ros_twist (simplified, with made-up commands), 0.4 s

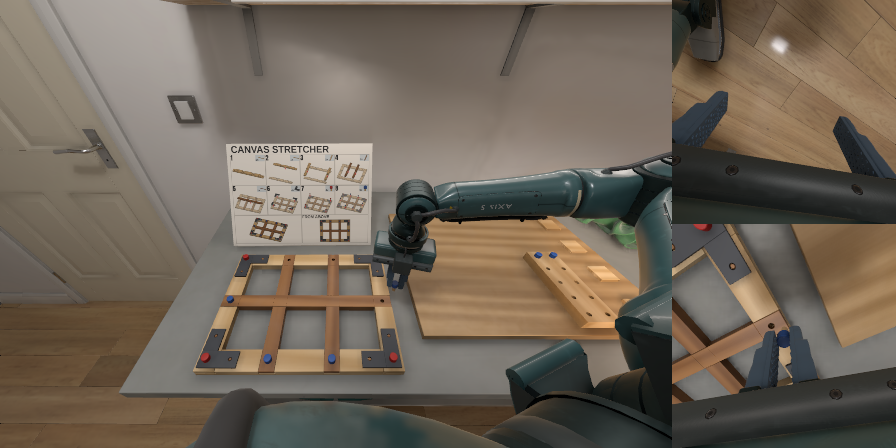R 366 -262 917, 0 -1 -100, -57 -82 1, 13. L 20 370 402, 1 -1 -100, -1 100 -1, 110. Base. Head -20 39. Camera 110 -29 1342, 73 -27 -63, -34 -94 0

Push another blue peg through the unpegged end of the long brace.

right_twist: {linear: {x: 0.008, y: 0.043, z: -0.071}, angular: {x: 0.00, y: 0.00, z: 0.00}}
right_gripper: {position: 0.000}
left_twist: {linear: {x: 0.000, y: 0.000, z: 0.000}, angular: {x: 0.00, y: 0.00, z: 0.00}}
left_gripper: {position: 0.110}
cmd_vel: {linear: {x: 0.000, y: 0.000}, angular: {z: 0.000}}
head: {pan: 0.00, tilt: 0.00}
